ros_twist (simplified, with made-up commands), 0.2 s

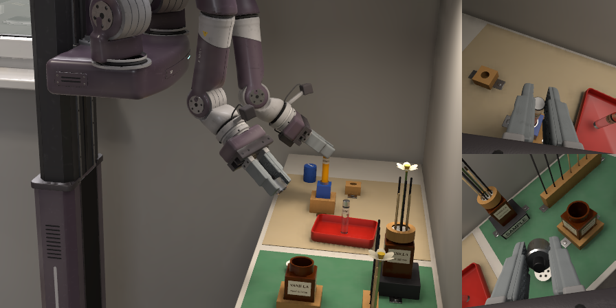R 431 -369 1050, 71 -33 -62, -53 -83 -16, 26. L 511 -7 1008, 79 17 -59, 20 -98 -1, 15. Base. Camera 571 -1777 1596, -15 93 -33, 99 17 2

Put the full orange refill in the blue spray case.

right_twist: {linear: {x: 0.000, y: 0.000, z: 0.000}, angular: {x: 0.00, y: 0.00, z: 0.00}}
right_gripper: {position: 0.000}
left_twist: {linear: {x: -0.005, y: -0.002, z: -0.015}, angular: {x: 0.00, y: 0.00, z: 0.00}}
left_gripper: {position: 0.010}
cmd_vel: {linear: {x: 0.000, y: 0.000}, angular: {z: 0.00}}
